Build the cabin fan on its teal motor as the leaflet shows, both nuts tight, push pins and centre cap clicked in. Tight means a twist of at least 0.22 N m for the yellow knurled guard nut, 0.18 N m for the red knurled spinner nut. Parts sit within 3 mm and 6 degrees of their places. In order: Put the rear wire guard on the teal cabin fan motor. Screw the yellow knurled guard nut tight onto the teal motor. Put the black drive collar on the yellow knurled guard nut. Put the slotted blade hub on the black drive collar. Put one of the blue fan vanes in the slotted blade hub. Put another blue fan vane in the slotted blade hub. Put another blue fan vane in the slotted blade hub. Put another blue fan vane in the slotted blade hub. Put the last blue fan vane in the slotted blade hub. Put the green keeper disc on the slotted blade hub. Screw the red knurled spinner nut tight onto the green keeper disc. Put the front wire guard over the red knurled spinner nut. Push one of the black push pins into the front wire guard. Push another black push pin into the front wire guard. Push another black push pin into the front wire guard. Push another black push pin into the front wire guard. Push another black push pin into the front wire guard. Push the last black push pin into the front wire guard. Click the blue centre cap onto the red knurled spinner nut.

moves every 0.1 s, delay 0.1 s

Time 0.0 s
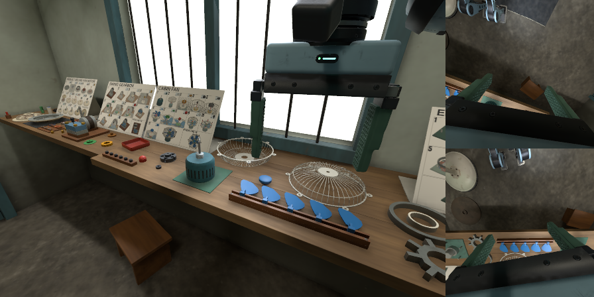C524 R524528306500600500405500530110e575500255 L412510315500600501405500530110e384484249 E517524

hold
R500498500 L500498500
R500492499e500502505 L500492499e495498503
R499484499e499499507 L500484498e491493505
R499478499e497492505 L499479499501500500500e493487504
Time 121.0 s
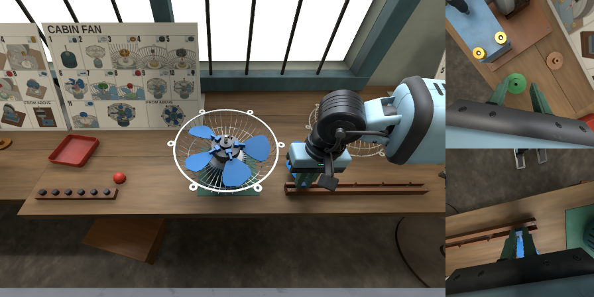C552 R547612311500600495400500499013e616541281 L325607321483597518571500570044e354544238 E500552

R498471501
R494459503500501500500
R489449505500503500500e493473504
R480452508500505500500
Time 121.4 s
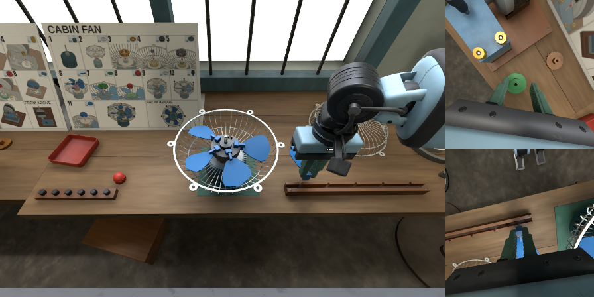C552 R546598311500600496400500499013e616535281 L325607321483597518571500570044e354544238 E500552

R470460512501507500500
R459471517501509500500
R451481520501511499500
R446486522502513499500e447487524
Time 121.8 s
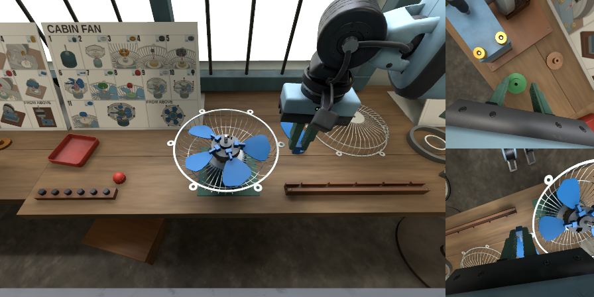C552 R533580316499600497400500510013e605525287 L325606321483597518571500570044e354544238 E500552

R445489523502513500500e448489519
R451494520502511500500e451494515
R461499516502509500500e460498510
R473508512502506500500
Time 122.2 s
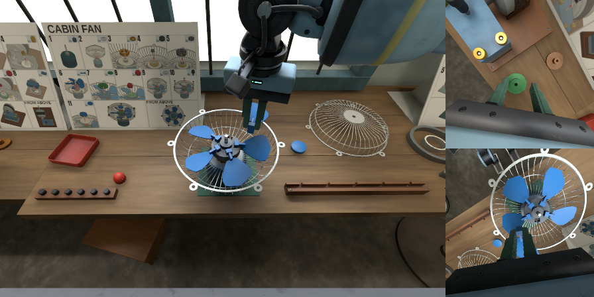C552 R510575325500600498404501528013e582521296 L325606321483597518571500570044e354544238 E500552

R484515507501504501500
R492520504
R497521502
R499512501
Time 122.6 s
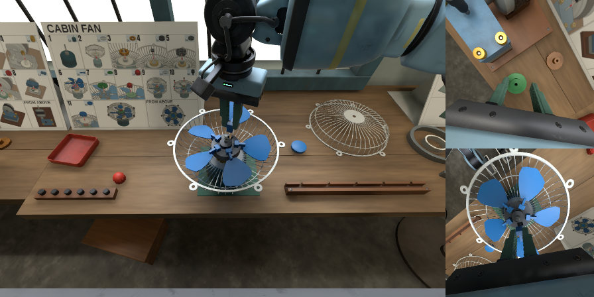C552 R502580329500600499406500535013e573524299 L325606321483597518571500570044e354544238 E500552

R500504500
hold
hold
hold
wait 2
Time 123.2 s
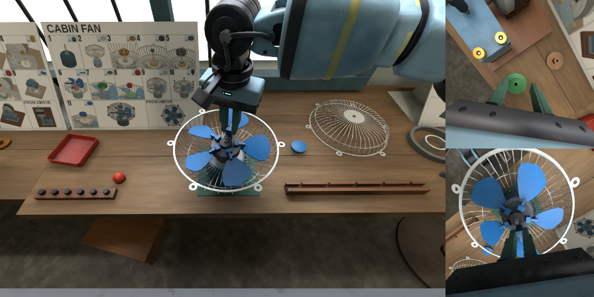C552 R501583329499600500406500535013e573525299 L325606321483597518571500570044e354544238 E500552

R500501500500501499500
R501503500
R501504500
R500505500
R500505500
